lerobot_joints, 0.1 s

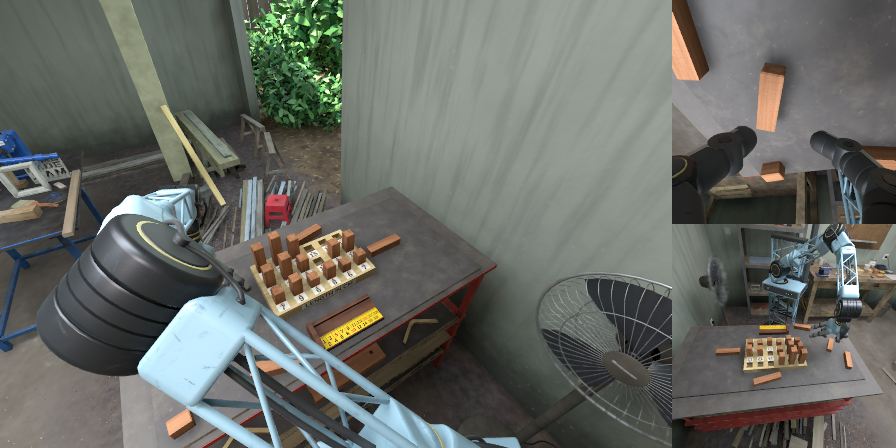R joints -74 52 -47 83 48 81 98, 503 563 143, -34 2 -94, 14 -99 -8, 50, tips 0 -38 175, 30 124 157, 0 35 178, -30 124 157. Torso joints 493. Base. Camera 24 203 823, 76 -1 -65, -2 -100 0
{"j1.pos": -73.7, "j2.pos": 52.2, "j3.pos": -46.6, "j4.pos": 82.5, "j5.pos": 48.2, "j6.pos": 81.2, "j7.pos": 98.2, "grip.pos": 33, "thumb_x.pos": 0.0, "thumb_y.pos": -37.9, "thumb_z.pos": 175.4, "index_x.pos": 30.3, "index_y.pos": 124.1, "index_z.pos": 157.2, "middle_x.pos": 0.0, "middle_y.pos": 35.4, "middle_z.pos": 177.9, "ring_x.pos": -30.3, "ring_y.pos": 124.4, "ring_z.pos": 157.0, "t1.pos": 492.6, "forward.pos": 0.0, "left.pos": 0.0, "turn_left.pos": 0.0}

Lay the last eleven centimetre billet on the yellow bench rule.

{"j1.pos": -75.4, "j2.pos": 56.3, "j3.pos": -46.4, "j4.pos": 81.0, "j5.pos": 50.2, "j6.pos": 80.1, "j7.pos": 106.3, "grip.pos": 33, "thumb_x.pos": 0.0, "thumb_y.pos": -38.4, "thumb_z.pos": 175.3, "index_x.pos": 30.3, "index_y.pos": 123.8, "index_z.pos": 157.6, "middle_x.pos": 0.0, "middle_y.pos": 36.0, "middle_z.pos": 177.5, "ring_x.pos": -30.3, "ring_y.pos": 124.5, "ring_z.pos": 156.9, "t1.pos": 492.8, "forward.pos": 0.0, "left.pos": 0.0, "turn_left.pos": 0.0}
